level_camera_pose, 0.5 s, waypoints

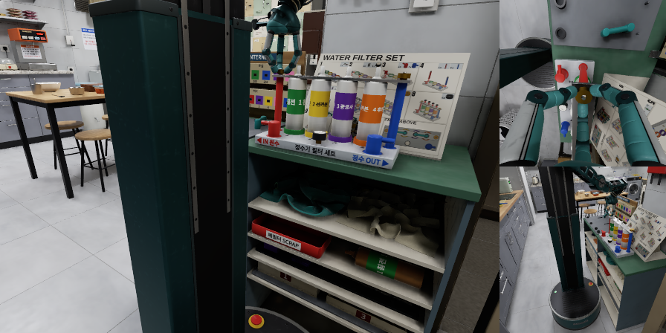R 92 8 856, 0 100 0, 87 0 50, 23, tips 0 -19 151, 19 11 153, -17 10 152. Base. Camera 983, 1 35 94, 100 -2 0
R523502464500600500587500550023t500500500i500500500m500500500 B500500500

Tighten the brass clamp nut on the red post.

R523502464500600500587500550037t500491501i504502499m493504499
